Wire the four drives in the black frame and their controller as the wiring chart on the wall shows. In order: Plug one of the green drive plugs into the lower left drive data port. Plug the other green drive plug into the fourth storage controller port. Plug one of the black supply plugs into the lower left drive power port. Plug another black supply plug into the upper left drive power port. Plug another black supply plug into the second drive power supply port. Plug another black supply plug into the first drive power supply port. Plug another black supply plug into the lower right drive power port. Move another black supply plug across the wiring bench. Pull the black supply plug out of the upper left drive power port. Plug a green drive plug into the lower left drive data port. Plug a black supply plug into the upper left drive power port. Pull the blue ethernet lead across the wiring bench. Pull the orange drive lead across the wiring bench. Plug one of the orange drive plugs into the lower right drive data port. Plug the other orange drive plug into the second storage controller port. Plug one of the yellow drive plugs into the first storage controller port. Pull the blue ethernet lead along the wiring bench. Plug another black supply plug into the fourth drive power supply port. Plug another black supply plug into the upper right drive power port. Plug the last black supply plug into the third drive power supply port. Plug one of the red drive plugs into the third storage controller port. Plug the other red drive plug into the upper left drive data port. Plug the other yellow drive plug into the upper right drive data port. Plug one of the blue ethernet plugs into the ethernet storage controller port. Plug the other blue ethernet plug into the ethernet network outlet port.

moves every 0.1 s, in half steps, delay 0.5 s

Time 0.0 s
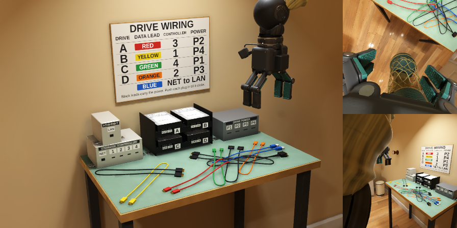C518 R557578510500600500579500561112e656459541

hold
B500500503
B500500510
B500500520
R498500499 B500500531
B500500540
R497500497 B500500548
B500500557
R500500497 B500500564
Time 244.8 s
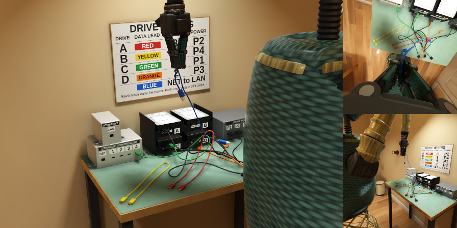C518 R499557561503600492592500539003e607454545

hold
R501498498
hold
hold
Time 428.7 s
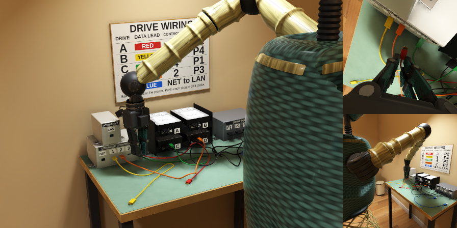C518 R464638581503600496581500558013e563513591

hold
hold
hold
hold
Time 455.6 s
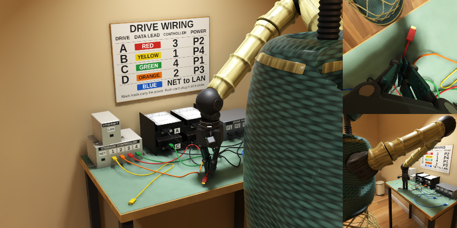C518 R525649565502600505406500534003e606516606

hold
R500498500500500500522
R499486497
R499480494
R498486496
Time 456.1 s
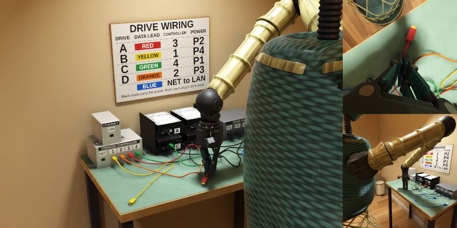C518 R525650565502600505406500534004e606516606

hold
hold
hold
hold
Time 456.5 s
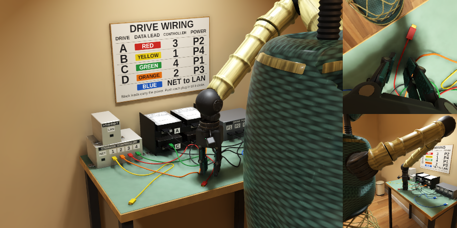C518 R525649565502600505406500534030e606516606

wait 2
R490498472500508500509e478500497
R478496445500514500514e454498494
R477496447500514500500e452494490
R484496463500510500500e465496491
R493498481
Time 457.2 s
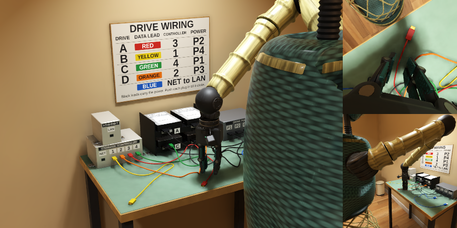C518 R525648564502600505406500534030e606514605

R498500492500502500500
hold
R500500500
hold
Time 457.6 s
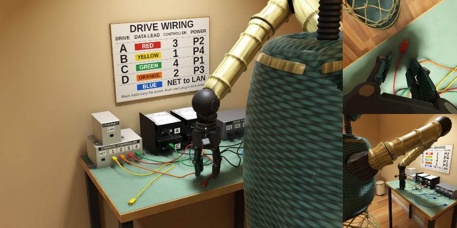C518 R521647556502600505409500541044e599514604

hold
hold
hold
hold
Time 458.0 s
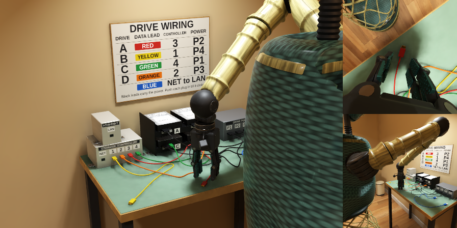C518 R520647554502600505410500544044e596513603

R500500500500500500476
R501504498
R504508498503500499500
R504510498
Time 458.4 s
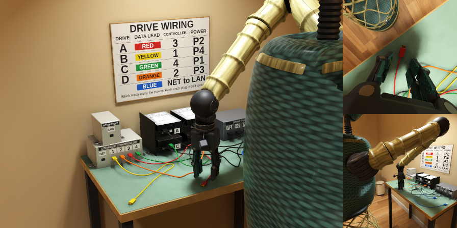C518 R520647554502600505410500544044e596514603

R501510498
R500510500
R500508500
R500506500
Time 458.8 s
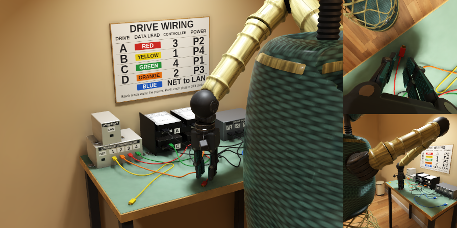C518 R521648554502600505410500544021e596514603

R498504499
hold
hold
R500500500501500498487
